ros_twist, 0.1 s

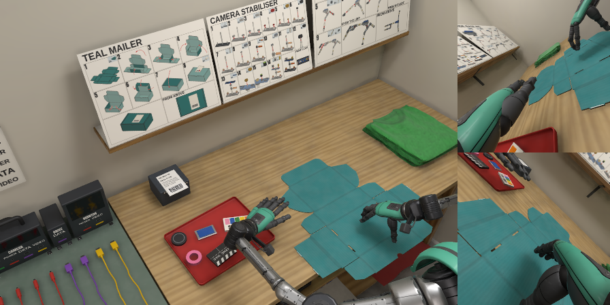R 388 70 895, 5 2 -100, 94 33 5, 96, tips 15 -12 123, 21 106 124, 4 106 125, -13 107 122, -28 104 102. L 550 390 897, 20 -38 -91, -41 81 -42, 30, tips 60 -102 76, 26 -143 98, 4 -151 105, -17 -142 101, -39 -120 89. Base. Camera -198 878 2019, 68 -31 -66, -43 -90 -2

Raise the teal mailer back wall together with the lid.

right_twist: {linear: {x: -0.006, y: -0.002, z: -0.042}, angular: {x: 0.00, y: 0.00, z: 0.00}}
right_gripper: {position: 0.096}
right_thumb: {thumb_x: 0.000, thumb_y: 0.000, thumb_z: 0.000}
right_index: {index_x: 0.000, index_y: 0.000, index_z: 0.000}
right_middle: {middle_x: 0.000, middle_y: 0.000, middle_z: 0.000}
right_ring: {ring_x: 0.000, ring_y: 0.000, ring_z: 0.000}
right_little: {little_x: 0.000, little_y: 0.000, little_z: 0.000}
left_twist: {linear: {x: -0.001, y: -0.015, z: -0.077}, angular: {x: 0.00, y: 0.00, z: -0.04}}
left_gripper: {position: 0.030}
left_thumb: {thumb_x: 0.000, thumb_y: 0.000, thumb_z: 0.000}
left_index: {index_x: 0.000, index_y: 0.000, index_z: 0.000}
left_middle: {middle_x: 0.000, middle_y: 0.000, middle_z: 0.000}
left_ring: {ring_x: 0.000, ring_y: 0.000, ring_z: 0.000}
left_little: {little_x: 0.005, little_y: 0.012, little_z: 0.000}
cmd_vel: {linear: {x: 0.000, y: 0.000}, angular: {z: 0.00}}
